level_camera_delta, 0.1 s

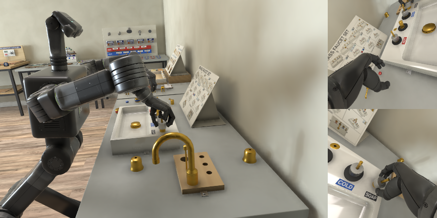R -32 406 963, 0 100 -1, 100 0 5, 37, tips 16 21 124, 24 72 125, 6 72 125, -10 43 56, -22 42 51. L -120 367 1442, 1 100 0, -80 1 61, 49, tips 15 -15 124, 24 -79 126, 6 -79 125, -10 -40 66, -21 -39 59. Base. Camera 519, -2 33 94, 100 6 0

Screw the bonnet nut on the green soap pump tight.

R500501501501445500501t500499500i500501500m500500500r500498503l500500502 L500501501500500500500t500500500i500500500m500500500r500500500l500500499 B500500500
